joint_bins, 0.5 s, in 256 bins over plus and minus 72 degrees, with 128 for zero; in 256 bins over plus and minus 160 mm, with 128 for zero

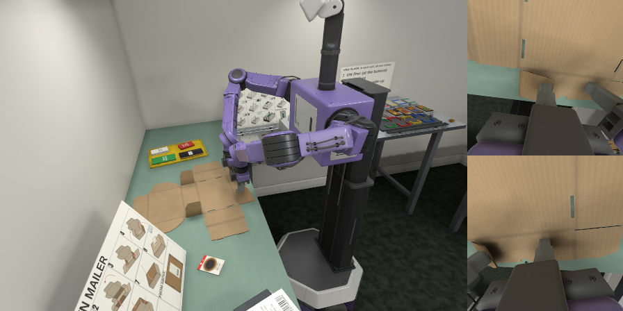R joints 105 36 48 113 -72 -56 80, 418 -116 815, -2 13 -99, 9 -99 -13, 0. L joints 102 21 58 109 -71 -61 106, 407 7 841, 1 -15 -99, 9 -98 15, 0. Torso joints 753. Base. Camera 554 898 1555, -12 -85 -51, -98 18 -7

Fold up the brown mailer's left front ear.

139 149 119 133 130 116 115 0 126 127 128 127 126 129 129 0 128 128 128 128
